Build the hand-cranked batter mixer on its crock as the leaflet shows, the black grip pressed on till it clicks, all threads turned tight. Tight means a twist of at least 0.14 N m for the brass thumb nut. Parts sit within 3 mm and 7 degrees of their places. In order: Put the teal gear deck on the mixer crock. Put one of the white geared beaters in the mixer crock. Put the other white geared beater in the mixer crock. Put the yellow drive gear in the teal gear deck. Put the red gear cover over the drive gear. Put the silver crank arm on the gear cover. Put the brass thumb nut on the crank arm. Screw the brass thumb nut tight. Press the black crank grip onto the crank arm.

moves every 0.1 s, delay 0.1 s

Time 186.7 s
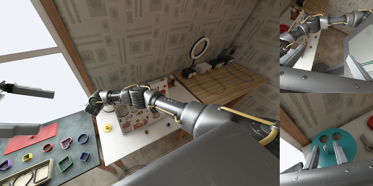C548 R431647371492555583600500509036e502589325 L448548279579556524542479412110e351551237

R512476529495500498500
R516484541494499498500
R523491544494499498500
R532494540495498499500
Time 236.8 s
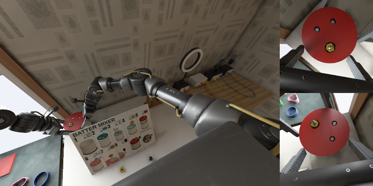C548 R407649325446580474458501591110e503574333 L391650312521593530582499443110e354576235

R497504494 L504503504
R497505494 L504504504
R497505494 L504504503
R497504494 L504502503
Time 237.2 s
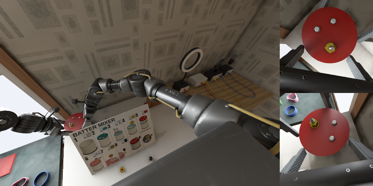C548 R407652325446580474458501591110e503575332 L391652311521593530582499443110e354578235

L504500504
hold
hold
R505500497 L500499497
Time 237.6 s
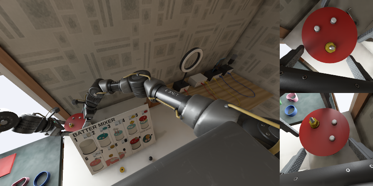C548 R406652325446580475458500591110e502576332 L390653312521593530582500443110e354578235

R512498500 L496497491
R519489505 L491487485
R520479507 L491478483
R514483505 L494482489
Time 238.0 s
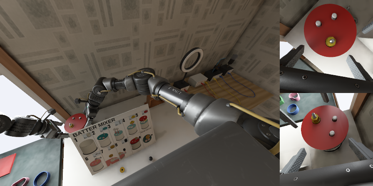C548 R412649326446580473457501590110e507575335 L389649307522593531582499443110e353577231

R506493502 L498492496
hold
hold
hold
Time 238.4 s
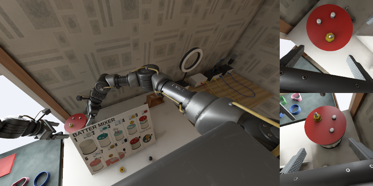C548 R414646327446579473457501590110e511573338 L387646305522592531582499443110e351574227

R509497506500503501500 L509496508501499500460
R520493513500507502500 L518492518501499499460
R530491520499511503500 L526488527501499498460
R534490524499513503500 L531487531501498498460
